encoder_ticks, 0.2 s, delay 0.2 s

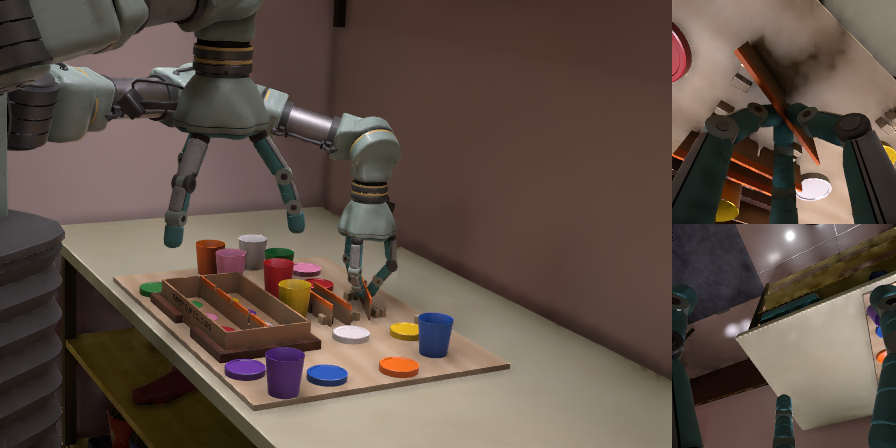R joints 112 4 -87 85 -109 119 132, 449 57 311, 0 0 -100, 0 100 0, 142, tips 0 -82 147, 71 41 147, -71 41 147. L joints 74 84 -89 64 -112 90 -17, 348 707 45, 0 1 -100, 86 51 0, 3, tips 0 12 147, 8 -5 146, -6 -4 147. Torso joints 363. Base. Camera 1019 -914 598, -40 88 -25, 90 42 6
3324,2098,1059,3011,813,3401,3549,142,0,-82,147,71,41,147,-71,41,147,2887,3008,1037,2775,777,3072,1854,3,0,12,147,8,-5,146,-6,-4,147,363,0,0,2048

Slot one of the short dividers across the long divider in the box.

3324,2099,1059,3011,813,3401,3549,142,0,-82,147,71,41,147,-71,41,147,2889,3008,1038,2775,775,3074,1854,16,0,-8,135,-16,9,128,17,10,127,363,0,0,2048
